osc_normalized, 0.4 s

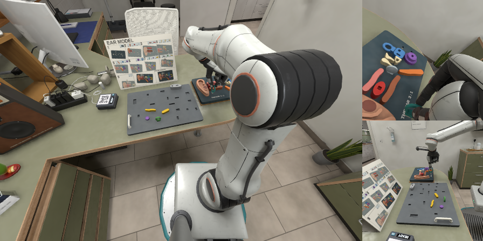R 585 -39 130, 0 -5 -100, 17 -98 5, 0, tips 21 55 176, 23 79 178, 9 64 90, -14 60 80, -31 59 72. Camera 12 157 602, 56 0 -83, 0 -100 0

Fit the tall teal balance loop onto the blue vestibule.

[0.363, -0.418, 0.001, -0.001, 0.002, -0.007, 1.00, 0.000, 0.000, 0.000, 0.000, 0.000, 0.000, 0.000, 0.000, 0.000, 0.000, 0.000, 0.000, 0.000, 0.000, 0.000]
